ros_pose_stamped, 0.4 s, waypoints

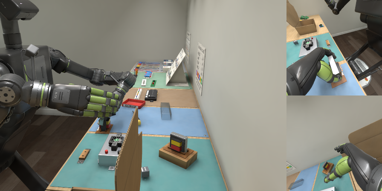R 476 -308 335, 43 80 -41, 90 -42 11, 96, tips 15 -12 123, 21 106 124, 4 106 125, -13 107 122, -28 104 102. L 345 131 86, -51 1 -86, 3 100 -1, 62, tips 15 -7 124, 24 -82 125, 6 -87 125, -10 -43 56, -22 -42 51. Base. Camera 666 -892 551, -11 94 -33, 99 11 0
right_pose: {position: {x: 0.4760, y: -0.3075, z: 0.3351}, orientation: {x: -0.693, y: -0.474, z: -0.482, w: 0.251}}
right_gripper: {position: 0.0960}
right_thumb: {thumb_x: 0.0149, thumb_y: -0.0120, thumb_z: 0.1231}
right_index: {index_x: 0.0211, index_y: 0.1056, index_z: 0.1242}
right_middle: {middle_x: 0.0039, middle_y: 0.1063, middle_z: 0.1253}
right_ring: {ring_x: -0.0125, ring_y: 0.1067, ring_z: 0.1216}
right_little: {little_x: -0.0281, little_y: 0.1044, little_z: 0.1022}
left_pose: {position: {x: 0.3450, y: 0.1313, z: 0.0864}, orientation: {x: -0.015, y: -0.964, z: 0.001, w: 0.267}}
left_gripper: {position: 0.0620}
left_thumb: {thumb_x: 0.0149, thumb_y: -0.0073, thumb_z: 0.1243}
left_index: {index_x: 0.0235, index_y: -0.0819, index_z: 0.1250}
left_middle: {middle_x: 0.0063, middle_y: -0.0867, middle_z: 0.1250}
left_ring: {ring_x: -0.0098, ring_y: -0.0426, ring_z: 0.0563}
left_little: {little_x: -0.0220, little_y: -0.0417, little_z: 0.0509}
base: {forward: 0.0000, left: 0.0000, turn_left: 0.000}

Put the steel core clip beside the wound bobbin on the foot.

right_pose: {position: {x: 0.4760, y: -0.3075, z: 0.3351}, orientation: {x: -0.693, y: -0.474, z: -0.481, w: 0.251}}
left_pose: {position: {x: 0.3445, y: 0.1314, z: 0.0765}, orientation: {x: -0.015, y: -0.965, z: 0.000, w: 0.263}}
left_gripper: {position: 0.0473}
left_thumb: {thumb_x: 0.0152, thumb_y: -0.0282, thumb_z: 0.1223}
left_index: {index_x: 0.0222, index_y: -0.0756, index_z: 0.1246}
left_middle: {middle_x: 0.0068, middle_y: -0.0734, middle_z: 0.1231}
left_ring: {ring_x: -0.0099, ring_y: -0.0420, ring_z: 0.0565}
left_little: {little_x: -0.0216, little_y: -0.0417, little_z: 0.0509}
base: {forward: 0.0002, left: 0.0002, turn_left: 0.000}
